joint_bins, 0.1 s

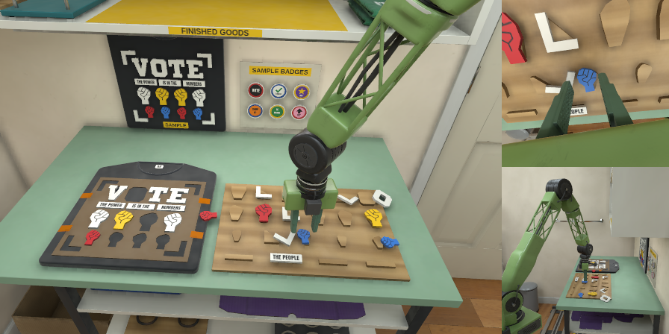R joints 6 31 126 0 23 46, 672 -69 38, 0 0 -100, -79 -61 0, 40. Torso joints 557. Base. Camera 487 472 648, 42 -67 -61, -84 -54 2

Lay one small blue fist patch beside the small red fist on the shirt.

129 128 129 128 127 125 97 128 128 128 128
